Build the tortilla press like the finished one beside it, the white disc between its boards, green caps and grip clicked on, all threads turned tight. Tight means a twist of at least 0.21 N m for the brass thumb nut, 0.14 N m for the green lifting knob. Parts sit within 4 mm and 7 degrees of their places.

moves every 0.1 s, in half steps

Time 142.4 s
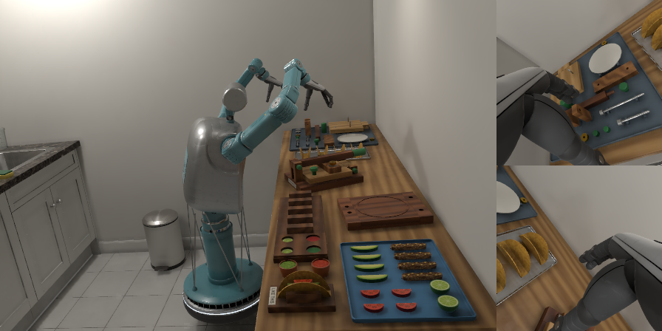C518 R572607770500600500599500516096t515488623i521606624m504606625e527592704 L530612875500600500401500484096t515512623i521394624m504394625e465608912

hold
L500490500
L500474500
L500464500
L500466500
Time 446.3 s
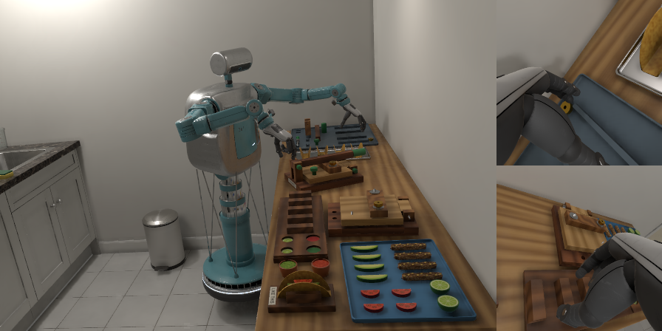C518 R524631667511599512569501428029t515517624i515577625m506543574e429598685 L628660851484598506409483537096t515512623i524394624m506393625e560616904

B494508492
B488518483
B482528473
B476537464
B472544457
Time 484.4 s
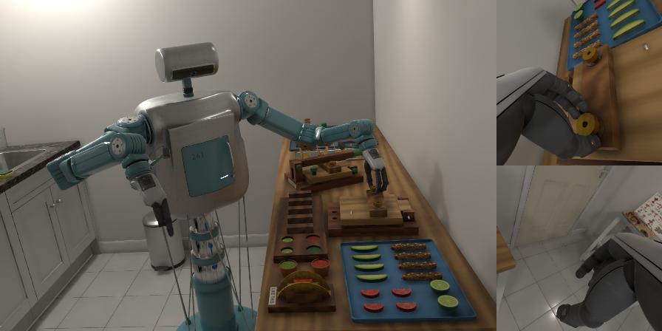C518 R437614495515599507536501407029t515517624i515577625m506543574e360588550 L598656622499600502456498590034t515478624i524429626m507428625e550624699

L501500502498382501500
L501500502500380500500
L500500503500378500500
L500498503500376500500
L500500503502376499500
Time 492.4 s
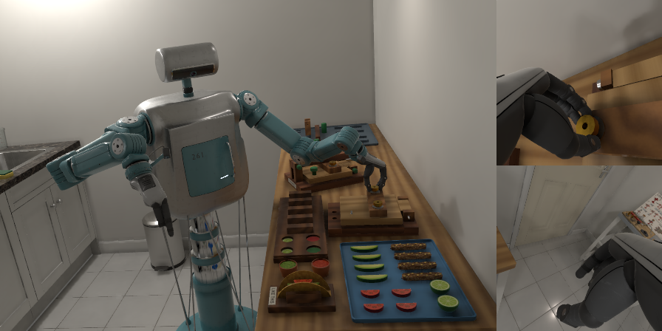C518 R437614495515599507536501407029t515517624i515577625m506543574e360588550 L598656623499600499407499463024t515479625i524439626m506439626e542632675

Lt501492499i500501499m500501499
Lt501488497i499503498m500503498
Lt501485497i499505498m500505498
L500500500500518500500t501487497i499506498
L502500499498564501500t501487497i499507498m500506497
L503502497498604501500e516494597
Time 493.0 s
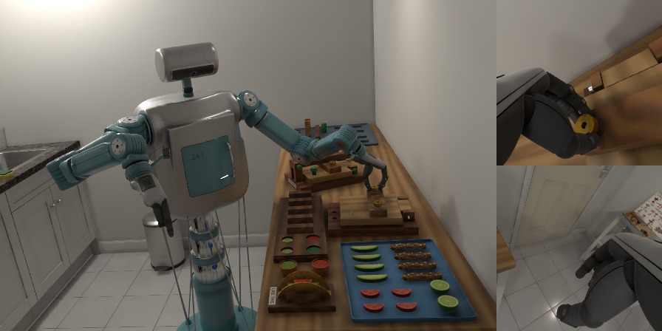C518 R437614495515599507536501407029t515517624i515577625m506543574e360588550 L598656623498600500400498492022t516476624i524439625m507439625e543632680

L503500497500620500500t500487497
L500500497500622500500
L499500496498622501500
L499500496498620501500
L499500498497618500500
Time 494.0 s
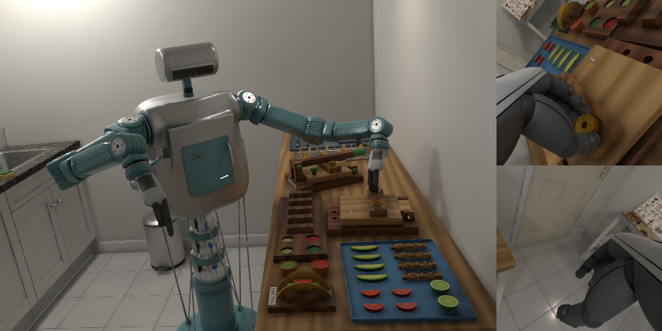C518 R437614495515599507536501407029t515517624i515577625m506543574e360588550 L597656622501600502545498589022t516476624i524439625m507439625e556615687

L497500500498576501500
L497498500500536500500t498487497m499506498
hold
hold
hold
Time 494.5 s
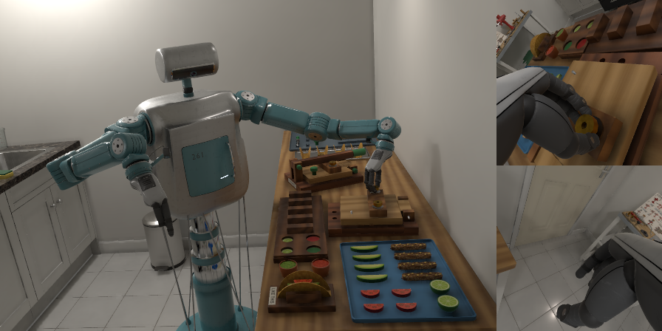C518 R437614495515599507536501407029t515517624i515577625m506543574e360588550 L597656622501600501566498575022t515476624i524440625m506439625e557608676

hold
hold
L500500497
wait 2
Lt499488497i499505498
Lt499494499i500502499m500503499
Lt500501500i500499500m500499500
hold
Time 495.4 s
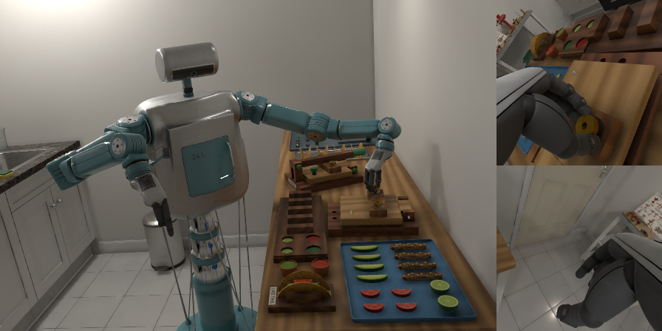C518 R437614495515599507536501407029t515517624i515577625m506543574e360588550 L597656622501600501566498575024t516478625i524439625m506439625e557608675

Lt500501500i500498500m500498500
Lt500501500i500498500m500497500
Lt500503500i500496500m500496500
Lt499504499i500492500m500492500
hold
Lt499500500i500495500m500495500
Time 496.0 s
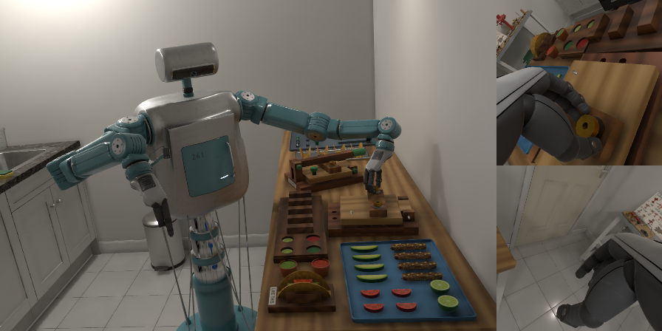C518 R437614495515599507536501407029t515517624i515577625m506543574e360588550 L597656621501600501566498575036t515482624i524431625m506431625e557608675

Lt500497500
L500500500500476500500t500496500i500499500
L502500499500438500500
L503500500500410500500t500498500
L504498502498396501500
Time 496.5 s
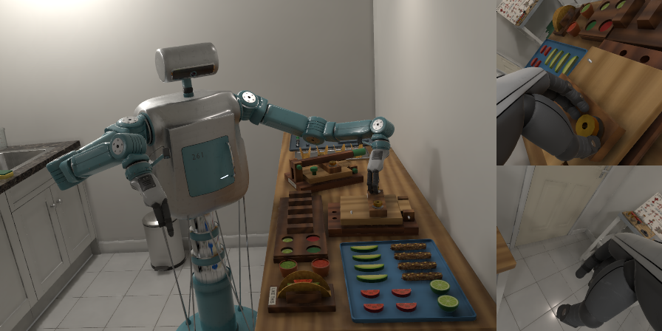C518 R437614495515599507536501407029t515517624i515577625m506543574e360588550 L597656621501600503532497595035t515479624i524429625m506429625e555615688

L503498500498388501500e471542582
L502498499498386501500e464550550
L502498499497384500500
L503500500498382501500
L503500503500380500500e474540467
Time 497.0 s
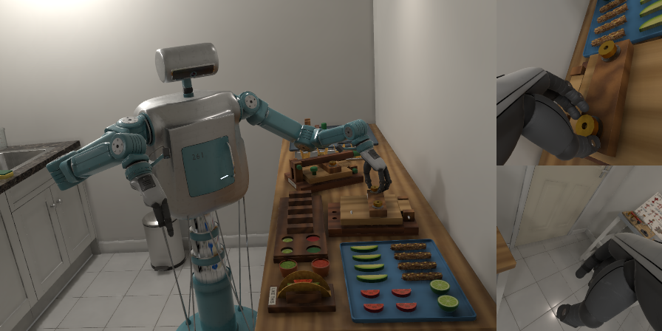C518 R437614495515599507536501407029t515517624i515577625m506543574e360588550 L598656622498600501434498575035t515479624i524429625m506429625e548626699

L503500503500378500500t500499500
L501500502500378500500
L500500503500378500500
L497500503502384499500
L497498500503422500500
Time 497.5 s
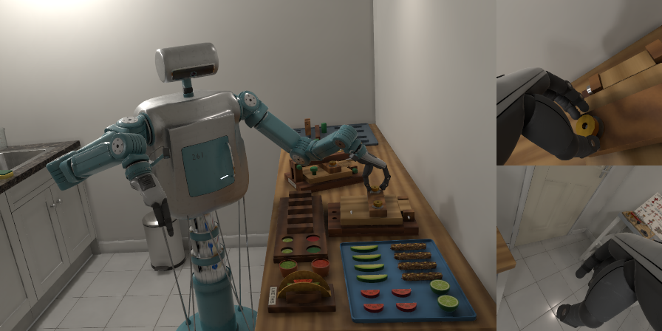C518 R437614495515599507536501407029t515517624i515577625m506543574e360588550 L599656623499600498403499476034t515479624i524429625m506429625e542633678

L497500500503468500500t501499500
L498500501
hold
Lt500498500i500501500m500502500
Lt500495500i500504500m500504500
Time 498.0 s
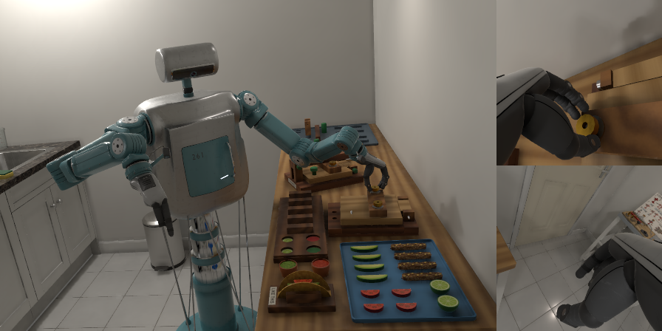C518 R437614495515599507536501407029t515517624i515577625m506543574e360588550 L598656623499600499407499463033t515478624i524429625m506429625e541633674

Lm500504500
Lt500501500i500504500m500504500
Li500504500m500504500
Li500504500m500504500
Li500504500m500504500
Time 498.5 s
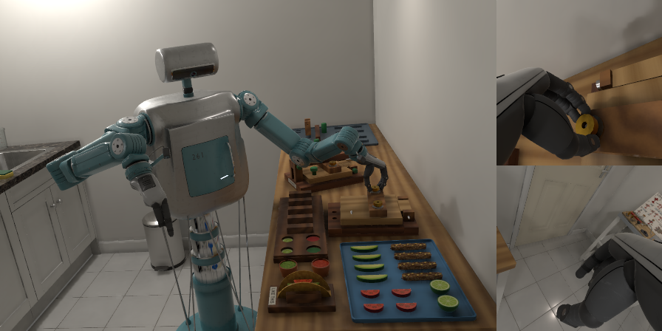C518 R437614495515599507536501407029t515517624i515577625m506543574e360588550 L598656623499600499407499463027t515478624i524435625m506436625e541633674

Li500504500m500504500
Li500504500m500505500
Li499499500m500502500
Lt500495499i499501499m500501499
Lt501490498i499503499m500503498
L499500498500506500500
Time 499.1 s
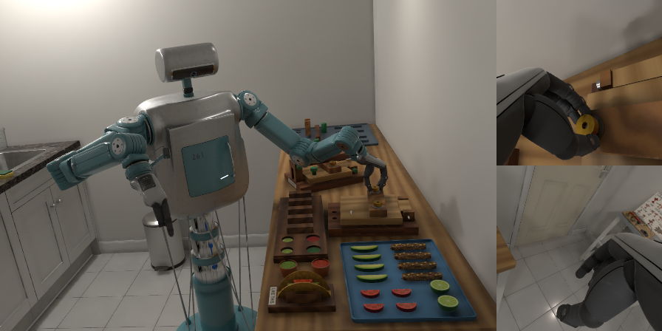C518 R437614495515599507536501407029t515517624i515577625m506543574e360588550 L598656623499600499407499463023t515476624i524437625m506438625e541633674

L500500497500544500500
L502502496500590500500i499504499e514498583
L502500496500616500500t500493499
L500500494498622501500t500492499i499505499m500504499
L498500494498622501500t500491498
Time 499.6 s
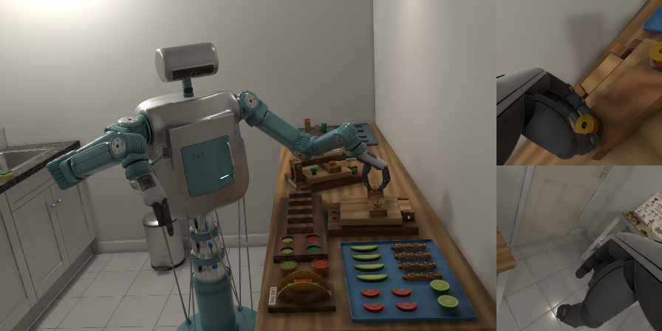C518 R437614495515599507536501407029t515517624i515577625m506543574e360588550 L598656622499600501408498538022t515476624i523438625m506439625e545631693

L496500495498620501500t500489498m500505498
L497500497500618500500t501489498i500505498
L496500495500616500500
L495500497498616501500
L496500498498616501500
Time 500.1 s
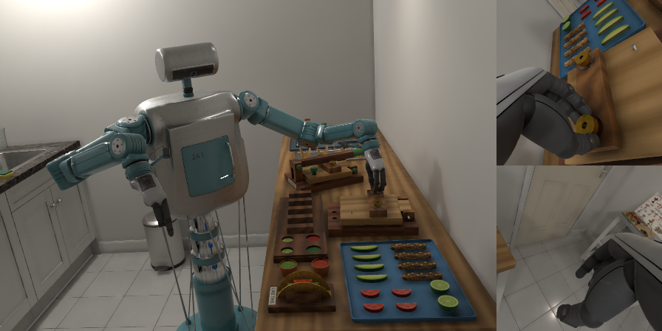C518 R437614495515599507536501407029t515517624i515577625m506543574e360588550 L598656621499600502490498599022t515476624i524438625m506439625e552620697

L496500498498612501500
L494500500500604500500
L494500500499588498500
L496500498500550500500
L497500500500518500500
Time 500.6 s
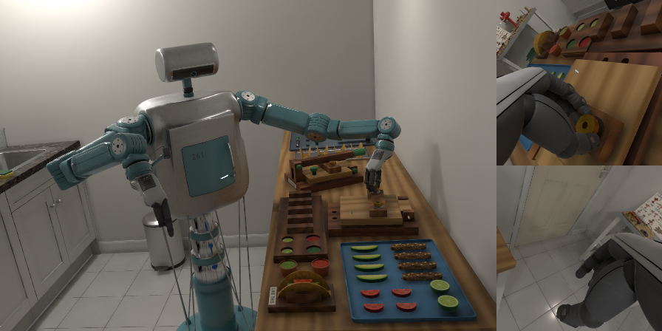C518 R437614495515599507536501407029t515517624i515577625m506543574e360588550 L597656621500600501565499576022t516476624i524438625m506440625e557608675

hold
L499500498502500499500
L499500498t500492498i499503499m500502499
Lt500498500i500501500m500501500
Lt500501500i500499500m500499500
Lt500501500i500498500m500498500
Lt500502500i500497500m500497500
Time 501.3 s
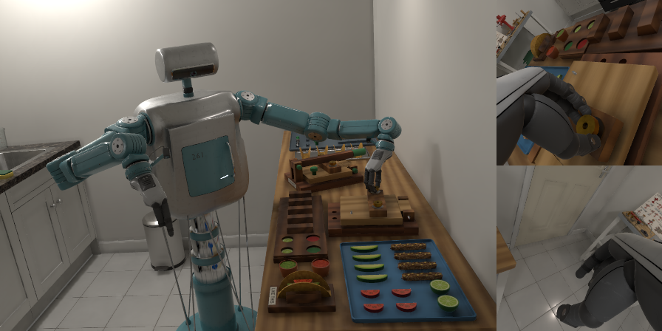C518 R437614495515599507536501407029t515517624i515577625m506543574e360588550 L597656621501600501566499575025t516478625i524437625m506438625e557608675

Lt500502500i500497500m500497500
Lt500504500i500496500m500496500
hold
Lt500501500i500496500m500494500
Lt500497500i500496500m500495500
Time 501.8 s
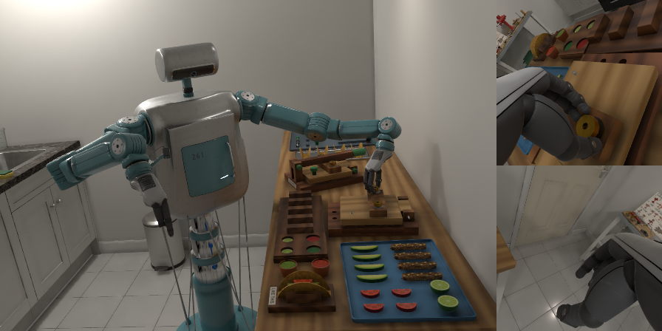C518 R437614495515599507536501407029t515517624i515577625m506543574e360588550 L597656621501600501566499575034t515482624i524432625m506433625e557608675

L500500500500488500500
L503502500500452500500
L504502502500420500500
L503500503500400500500t500499500
L501498502500390500500e471546589
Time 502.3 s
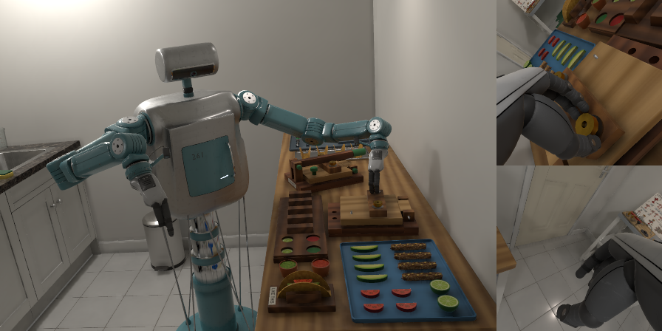C518 R437614495515599507536501407029t515517624i515577625m506543574e360588550 L598657622500600503521497598034t516479625i524429625m506429625e554617691

L500498497498388501500e465548563
L502500499497386500500e462550533
L501500502497384500500
L501500502498380501500
L501500502500378500500
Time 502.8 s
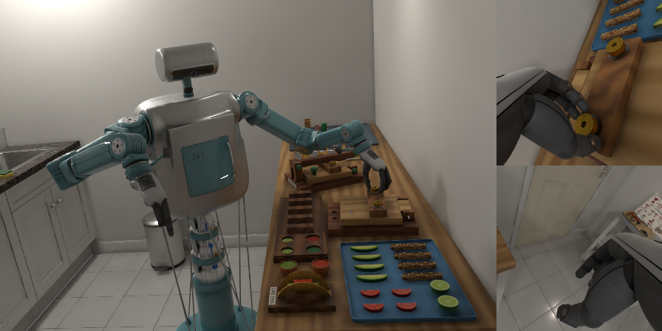C518 R437614495515599507536501407029t515517624i515577625m506543574e360588550 L598656622498600501425498566034t516478625i524429625m506429625e546629698

L503500503500378500500
L503498503500378500500
L500500503500378500500
L497500500503404500500
L496500498503452500500
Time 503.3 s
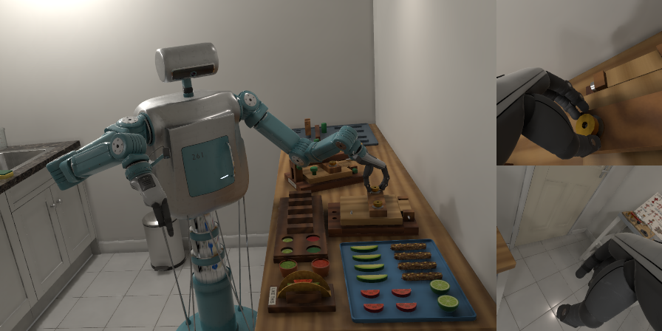C518 R437614495515599507536501407029t515517624i515577625m506543574e360588550 L598656623499600498405498468034t515479625i524429625m506429625e541633676

Lt500499500
hold
hold
hold
hold
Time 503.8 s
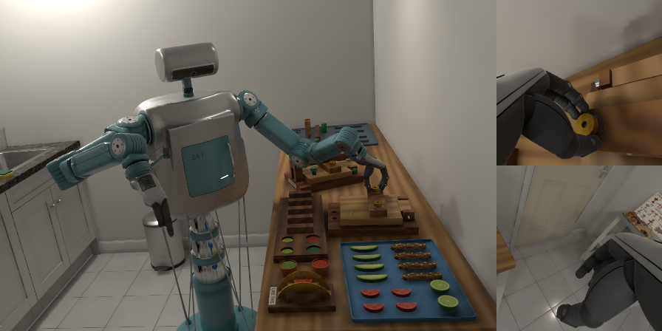C518 R437614495515599507536501407029t515517624i515577625m506543574e360588550 L598656623499600499407499463034t515478625i524429625m506429625e541633674

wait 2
Lt500494500i500504501m500504501
hold
L501502502t500499500i500504500m500505500
Li500507500m500506500
Li500507500m500506500
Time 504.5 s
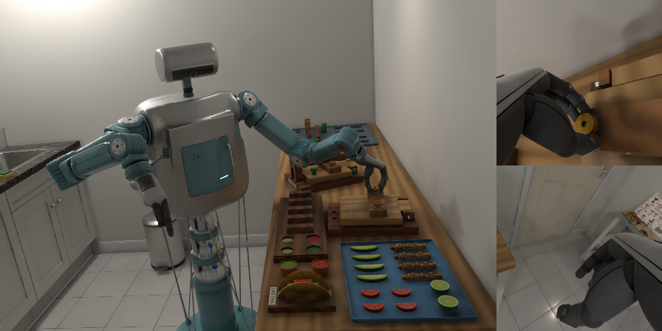C518 R437614495515599507536501407029t515517624i515577625m506543574e360588550 L598656623499600499407499463028t515477625i524434626m506435625e541633674

Lm500505500
L500500500i499507500m500506500
Lt500496499i499503499m500501499
Lt500491498i499504498m500503498
Lt501486497i499505497m500504497
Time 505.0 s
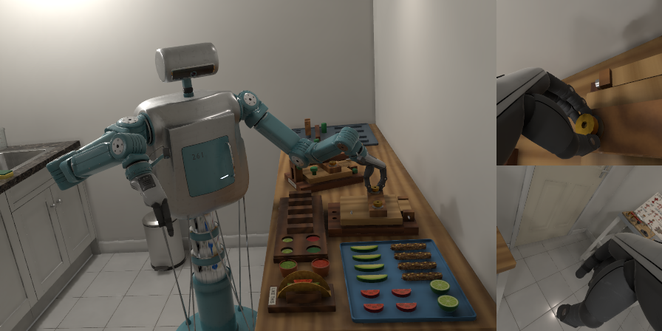C518 R437614495515599507536501407029t515517624i515577625m506543574e360588550 L598657623499600499407499463023t515477624i524439626m506439625e541633674

L500500497500526500500t501485497i499507498m500505498
L503500497500572500500
L502500496500608500500t501489498i499507498
L499500496500620500500t501490498i499506498m499504499
L499500496500622500500t501489498
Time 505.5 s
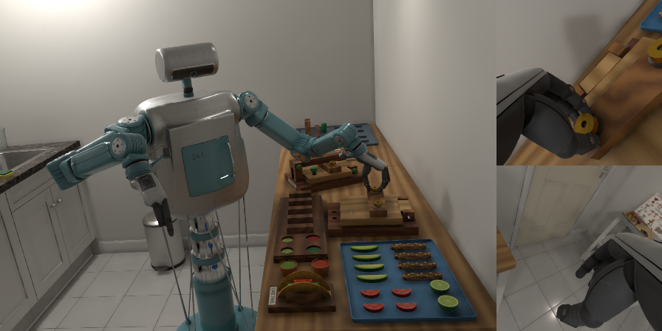C518 R437614495515599507536501407029t515517624i515577625m506543574e360588550 L598657622499600501408498540022t515476624i524439626m506439625e543633690

L496500495498622501500t501488497i498507498m500505498
L496500495498620501500t501487497m500505498
L497500497498618501500i499508498
L499500498498616501500
L497500500498618501500
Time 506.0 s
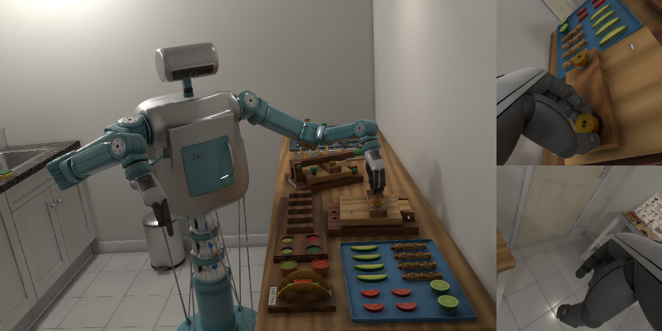C518 R437614495515599507536501407029t515517624i515577625m506543574e360588550 L598657622499600502492498600021t516476624i525438626m506440625e551622697

L494500500500618500500
L494500500499610498500
L496500501500596500500
L497500500500562500500
L498500501
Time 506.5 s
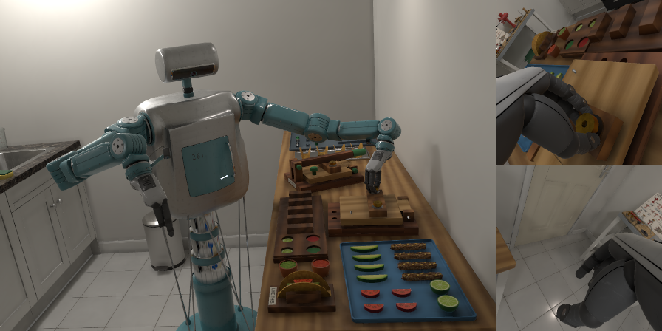C518 R437614495515599507536501407029t515517624i515577625m506543574e360588550 L597657621500600501565499576021t516476624i525439626m506440625e557609675

hold
Lt499491498i498506498m500502499
L500500500500500500500t499493499i499505498
Lt500497500i500502500m500501500
Lt501500500i501500500m500499500
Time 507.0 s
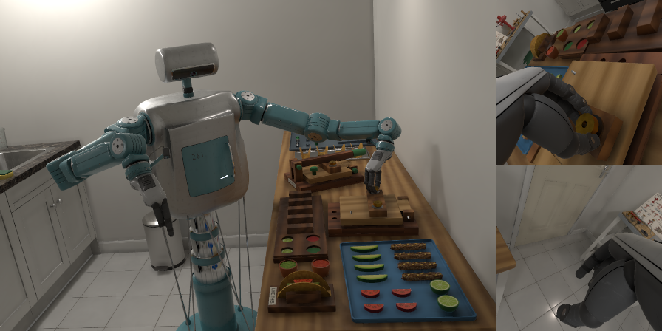C518 R437614495515599507536501407029t515517624i515577625m506543574e360588550 L597657621500600501566499575024t516477625i525438626m506439626e557609675

Lt500501500i500499500
Lt500501500i500498500m500498500
Lt500502500i500497500m500498500
Lt500505500i500494500m500494500
Li499491500m500491500
Lt500502500i499493499
Lt500498500i499497499
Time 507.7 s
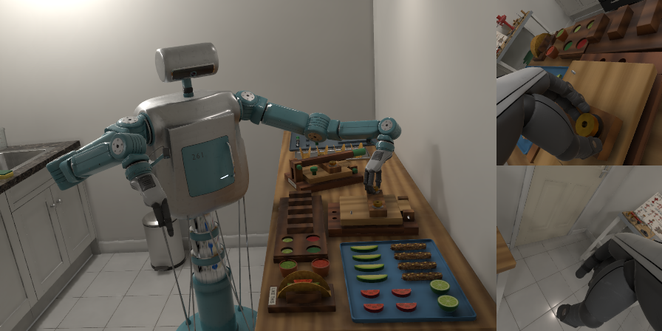C518 R437614495515599507536501407029t515517624i515577625m506543574e360588550 L597657621500600501566499575037t516482625i524429626m506430625e557609675

L500500500500496500500t500496500
L503500500500464500500
L503500500500428500500
L503498503500404500500
L503498503500394500500
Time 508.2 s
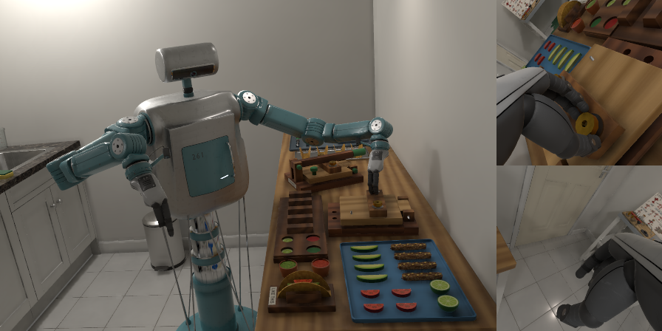C518 R437614495515599507536501407029t515517624i515577625m506543574e360588550 L597657622500600502527498596034t516478625i524429625m506429625e554617689

L502498499500388500500e470540575
L502498499498386501500
L500498500497384500500
L501498502497382500500
L501498502498378501500e476542457
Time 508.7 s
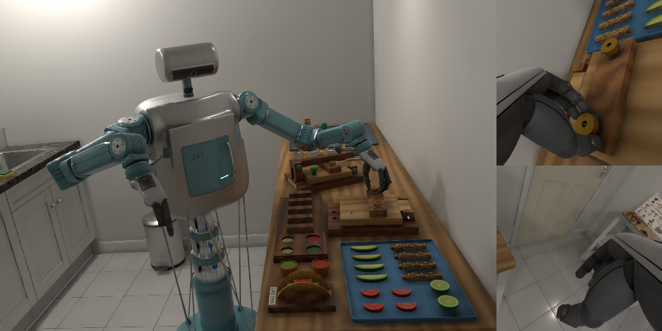C518 R437614495515599507536501407029t515517624i515577625m506543574e360588550 L598657622499600501430498571034t516478625i524429625m506429625e547626700

L501500502500378500500
L501500502500378500500
L500500503500378500500
L498500501503392500500
L497498500503436500500
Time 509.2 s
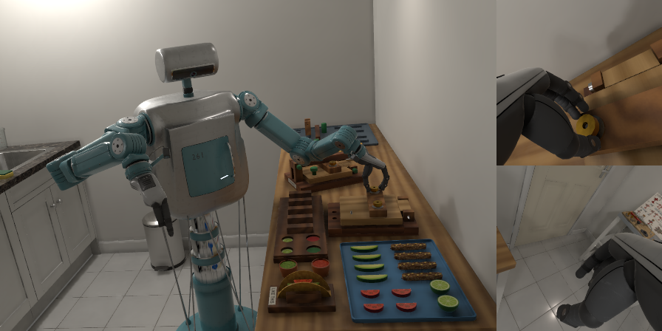C518 R437614495515599507536501407029t515517624i515577625m506543574e360588550 L598656623499600498404498472035t515479625i524429625m506429625e542633678

L499500498t500498499
hold
Lt500499500
L499500498t499500500i500503500m500504500
Lt499500500i500504500m500505500
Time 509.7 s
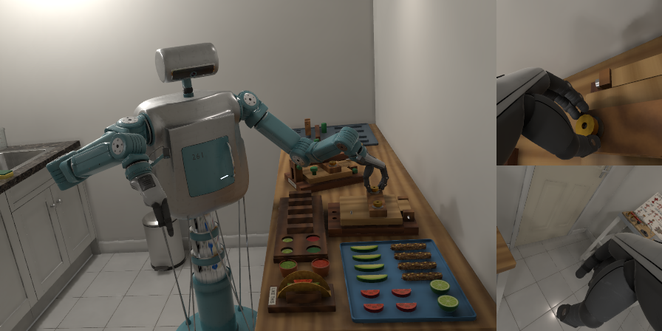C518 R437614495515599507536501407029t515517624i515577625m506543574e360588550 L598656623499600499407499463034t515478624i524429625m506429625e542633675

Lt500501500i500504500m500505500
Li500504500m500505500
Li500504500m500505500
Li500504500m500505500
Li500505500m500506500
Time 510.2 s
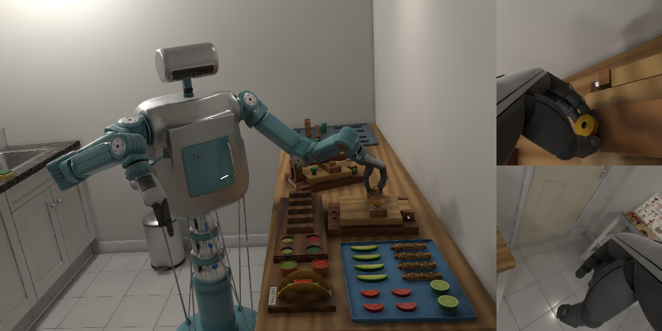C518 R437614495515599507536501407029t515517624i515577625m506543574e360588550 L598656623499600499407499463028t515479624i524436625m506437626e542633675

Lt500499500i500505500m500501500
Li500505500
Lt500498500i500501500m500502499
Lt500494499i499502499m500505498
Lt500492499m500506498
L500500500500514500500t501492499i499503499
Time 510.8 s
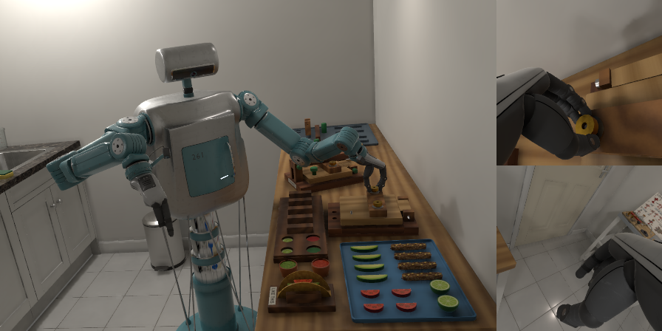C518 R437614495515599507536501407029t515517624i515577625m506543574e360588550 L598656623499600499407498464023t515477624i523439625m506439626e542633675

L502500499500558500500t501492499i500504499m500506498
L502500499500600500500
L500500497500618500500t499492498e517484605
L499500496500622500500t499490498
L499500496498622501500t498489497i499505498m499506497
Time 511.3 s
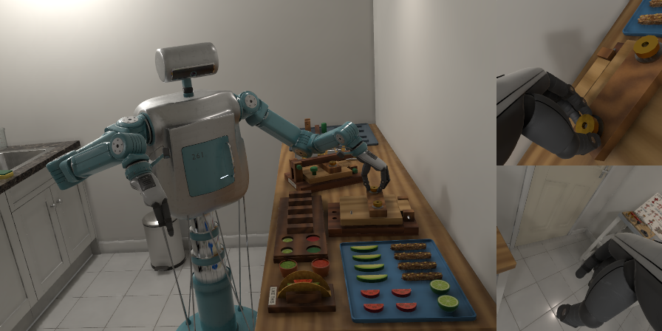C518 R437614495515599507536501407029t515517624i515577625m506543574e360588550 L598656622499600501416498554022t516476624i524439625m507440626e545630695

L497500497498620501500m499507497
L499500498498618501500
L500500500498616501500
L500500500498616501500
L500500500497614500500
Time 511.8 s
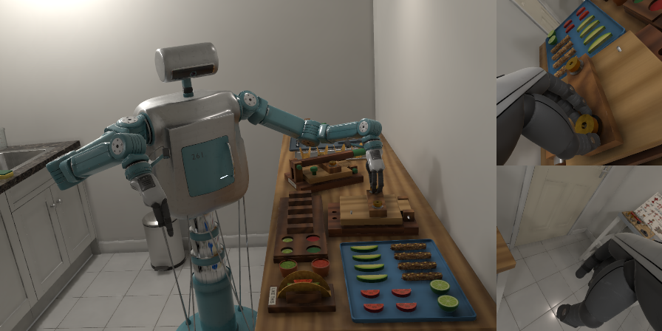C518 R437614495515599507536501407029t515517624i515577625m506543574e360588550 L597657622500600502507498600022t516476624i524440625m506440625e552620696

L497500500498608501500
L497500500500602500500
L497498500500578500500
L497498500500540500500
hold
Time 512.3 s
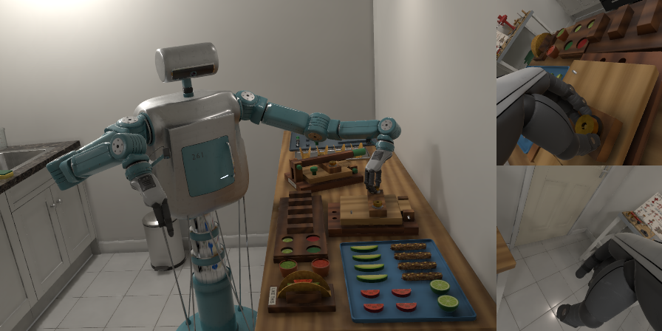C518 R437614495515599507536501407029t515517624i515577625m506543574e360588550 L597657622501600501566499575022t516477624i524440625m506440625e557609676

hold
Lt498492499i499502500m500504499
hold
hold
L500498500
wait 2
Lt499496499i500501499m500502499
Lt500501500i500501500m500501500
Li500499500m500499500
Lt500502500i500498500m500498500
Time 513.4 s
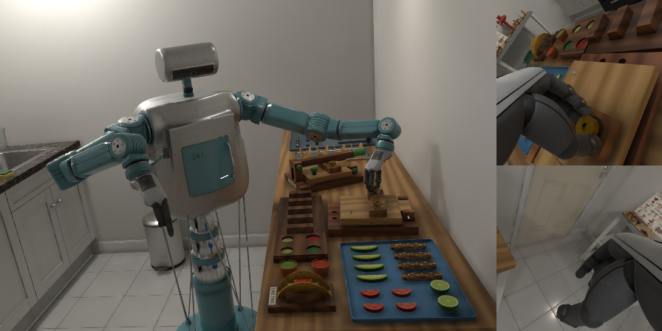C518 R437614495515599507536501407029t515517624i515577625m506543574e360588550 L597656622501600501566499575025t516479625i524439625m506439626e557608675

Lt500502500i500497500m500497500
Lt500503500i500497500m500497500
Lt500504500i500491500m500491500
Lt500501500m500492499
Lt500498500
Lt500496500
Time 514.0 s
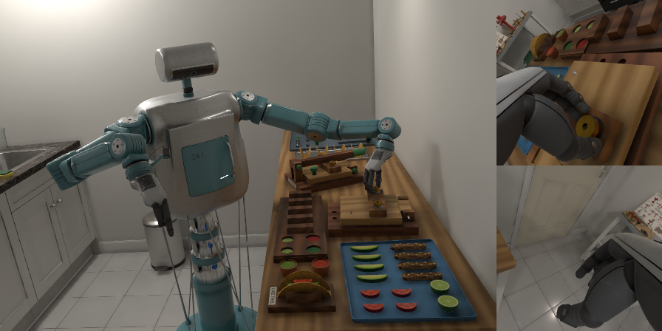C518 R437614495515599507536501407029t515517624i515577625m506543574e360588550 L597656622501600501566499575037t515482625i524429625m506429625e557608675

L502500499500478500500
L502500499500442500500
L503500500501412502500t499498500
L504500502500396500500
L503500500500390500500t500499500
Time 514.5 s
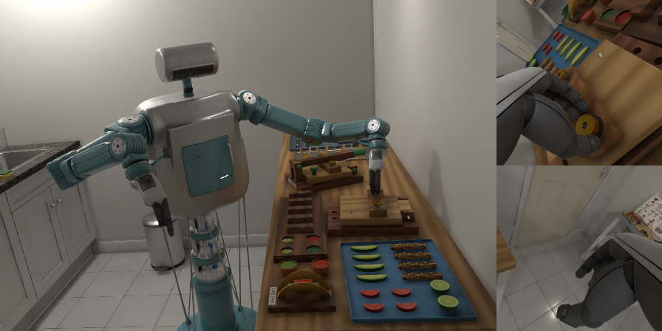C518 R437614495515599507536501407029t515517624i515577625m506543574e360588550 L598657622500600503515497599034t515478625i524429625m506429625e554618692

L500500500498388501500e464548556
L503498500497384500500
L503500503497382500500e467548499
L501498502497380500500
L501500502500378500500
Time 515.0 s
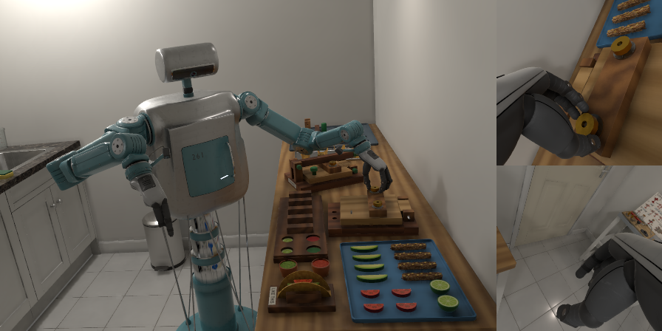C518 R437614495515599507536501407029t515517624i515577625m506543574e360588550 L598656622498600500421499561034t515478625i524429625m506429625e546629698

L501500502500378500500
L500500503500378500500
L498500504501380502500
L497500500503418500500
L496500498503466500500
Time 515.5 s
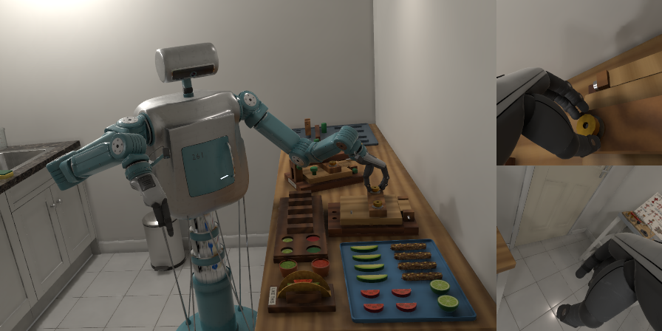C518 R437614495515599507536501407029t515517624i515577625m506543574e360588550 L598656623499600498406499466034t515478625i524429625m506429625e541633675

hold
hold
hold
hold
hold
